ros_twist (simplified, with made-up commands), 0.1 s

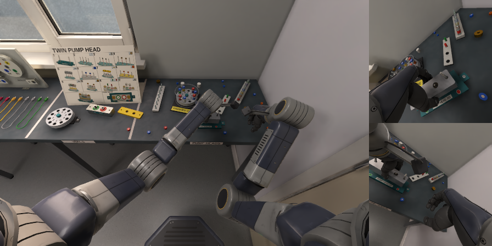R 485 -280 133, 0 0 -100, 99 -14 0, 21, tips 15 29 125, 23 65 126, 6 65 126, -10 40 66, -22 39 60. L 601 -105 53, -2 1 -100, -100 2 2, 38, tips 15 -19 124, 24 -73 126, 7 -73 125, -10 -43 56, -22 -42 50. Base. Head 0 52. Camera 109 -1 636, 61 0 -79, 0 -100 0

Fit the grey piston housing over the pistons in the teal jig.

right_twist: {linear: {x: 0.000, y: 0.000, z: 0.000}, angular: {x: 0.00, y: 0.00, z: 0.00}}
right_gripper: {position: 0.021}
right_thumb: {thumb_x: 0.000, thumb_y: 0.000, thumb_z: 0.000}
right_index: {index_x: 0.000, index_y: 0.000, index_z: 0.000}
right_middle: {middle_x: 0.000, middle_y: 0.000, middle_z: 0.000}
right_ring: {ring_x: 0.000, ring_y: 0.000, ring_z: 0.000}
right_little: {little_x: 0.000, little_y: 0.000, little_z: 0.000}
left_twist: {linear: {x: -0.003, y: 0.001, z: -0.022}, angular: {x: 0.01, y: 0.01, z: 0.04}}
left_gripper: {position: 0.023}
left_thumb: {thumb_x: 0.000, thumb_y: 0.000, thumb_z: 0.000}
left_index: {index_x: 0.000, index_y: 0.000, index_z: 0.000}
left_middle: {middle_x: 0.000, middle_y: 0.000, middle_z: 0.000}
left_ring: {ring_x: 0.000, ring_y: 0.000, ring_z: 0.000}
left_little: {little_x: 0.000, little_y: 0.000, little_z: 0.000}
cmd_vel: {linear: {x: 0.000, y: 0.000}, angular: {z: 0.00}}
head: {pan: 0.00, tilt: 0.00}
